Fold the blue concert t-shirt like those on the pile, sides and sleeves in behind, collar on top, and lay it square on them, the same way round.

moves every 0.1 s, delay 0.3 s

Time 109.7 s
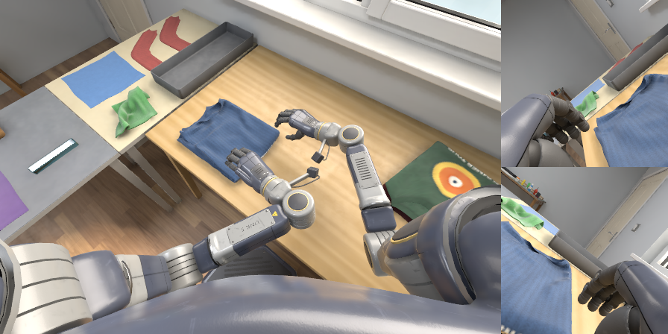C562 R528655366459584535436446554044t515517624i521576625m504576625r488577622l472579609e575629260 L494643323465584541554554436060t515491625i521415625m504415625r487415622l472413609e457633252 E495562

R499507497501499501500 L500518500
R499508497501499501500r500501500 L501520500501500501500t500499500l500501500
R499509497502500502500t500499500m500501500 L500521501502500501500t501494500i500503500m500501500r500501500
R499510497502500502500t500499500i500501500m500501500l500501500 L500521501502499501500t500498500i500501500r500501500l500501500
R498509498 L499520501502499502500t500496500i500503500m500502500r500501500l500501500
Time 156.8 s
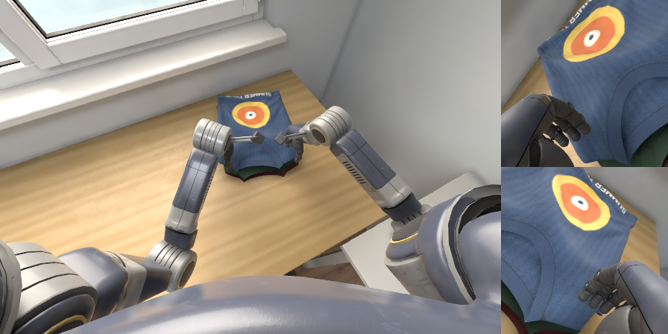C562 R534652341504599485477515596052t515513625i521580626m504580625r487581622l473583610e591619270 L480652336500599485506485401052t514487624i521420625m504420625r487419622l472418609e453633255 E495562

R499507499 L499506499
R500505498 L499505499
R500506498 L499506499
R499507499 L499507499
R499507500e501500499 L500508499
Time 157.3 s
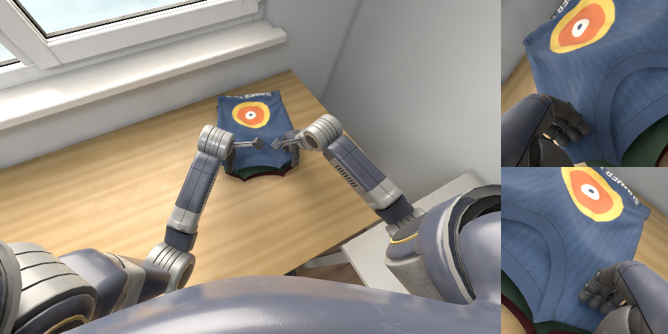C562 R533659341504598483477518596052t515513625i521580626m504580625r487581622l473583610e588621268 L481659336501598482505482402052t514487624i521420625m504420625r487419622l472418609e452633253 E495562

R500507499e501499499 L500508499
R500507499e500501498 L499507498
R500507499 L499508498
R500508498 L499509498
R500508498 L499509498
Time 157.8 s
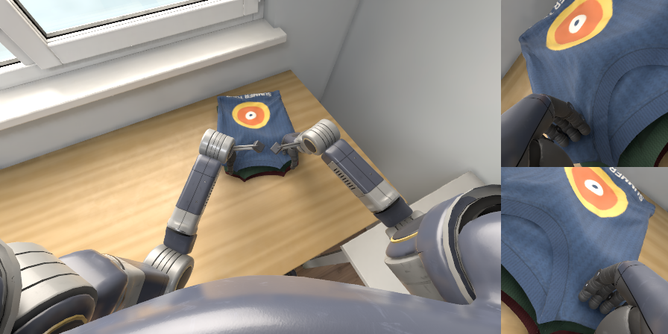C562 R533663341504599484477517596052t515513625i521580625m504580625r487581622l473583610e588621267 L481662337501599483505483402051t514487624i521420625m504420625r487419622l472418609e451634252 E495562

Rm500502501
R500508498i500502500r500500499 Li500498501m500498501r501500500
Li500497501
Rm501503501r500501500 Lm500497501
R500506498i500503501 L499507497
R500505498m501504501 L499506498i501496500m499496501
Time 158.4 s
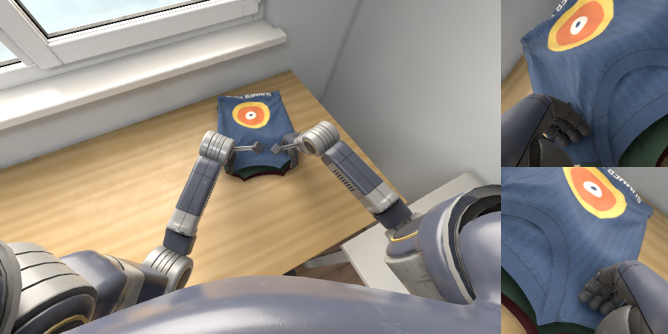C562 R532663342504599486477515596051t515513625i521579625m504579625r487580621l473583610e588622267 L481662338501599485505485401050t514486624i521421625m504421625r488419622l472418609e451634253 E495562

R500504498r500501500 L499505498
R500503499 L499504498
R500503499 L499503498i500496501
R500502499m500503501 L500502498m500497501
R501502499i499503500
R502502499m500503501 L501503499i501497500
